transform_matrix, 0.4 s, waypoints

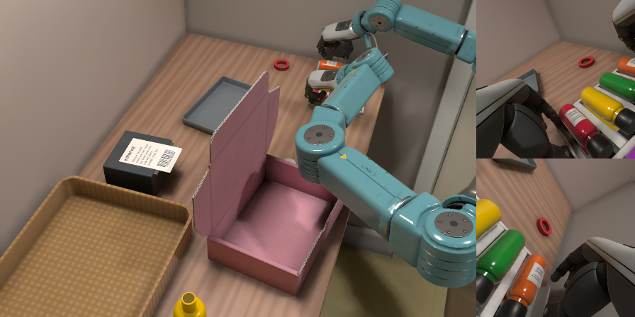R 821 -191 32, 20 -22 -95, 87 48 7, 19, tips 9 24 124, 15 72 125, 6 43 74. L 700 -35 29, 18 -20 -96, -88 -47 -7, 22, tips 11 -21 124, 15 -72 126, 6 -43 74. Base. Camera -101 850 960, 57 -44 -69, -61 -80 1
right matrix: -0.442 0.875 0.199 0.821 0.849 0.480 -0.222 -0.191 -0.290 0.070 -0.954 0.032; gripper: 0.019; thumb: 0.009 0.024 0.124; index: 0.015 0.072 0.125; middle: 0.006 0.043 0.074
left matrix: 0.438 -0.880 0.185 0.700 -0.861 -0.470 -0.196 -0.035 0.259 -0.073 -0.963 0.029; gripper: 0.022; thumb: 0.011 -0.021 0.124; index: 0.015 -0.072 0.126; middle: 0.006 -0.043 0.074
base: 0.000 0.000 0.000

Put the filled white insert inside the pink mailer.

right matrix: -0.500 0.849 0.174 0.807 0.835 0.525 -0.164 -0.173 -0.231 0.063 -0.971 0.029; gripper: 0.022; thumb: 0.019 0.020 0.124; middle: 0.006 0.043 0.075
left matrix: 0.431 -0.884 0.182 0.696 -0.865 -0.462 -0.197 -0.030 0.258 -0.073 -0.963 0.029; gripper: 0.021; thumb: 0.018 -0.022 0.125; middle: 0.005 -0.043 0.074
